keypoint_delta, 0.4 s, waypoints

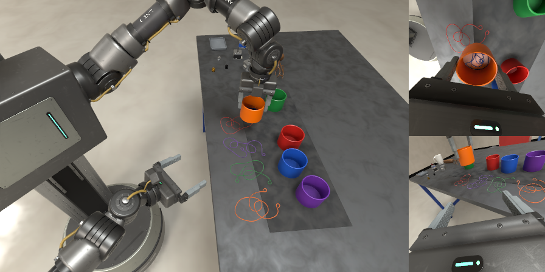R -50 591 349, 73 25 64, 66 0 -75, 110. L 167 548 586, -1 100 -1, 98 1 -18, 80. Camera 679, 0 77 63, 100 1 0

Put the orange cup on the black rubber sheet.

R500500501 L523562530496500523506501480
